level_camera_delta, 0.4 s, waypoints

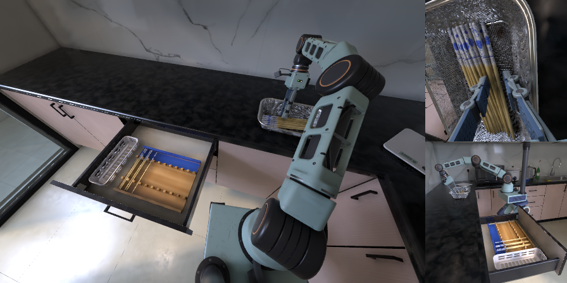R 355 485 523, -8 91 -41, 18 42 89, 27. Base. Camera 1349, 0 81 58, 100 0 0

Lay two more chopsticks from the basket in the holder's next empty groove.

R499511495500500500473 B500500500
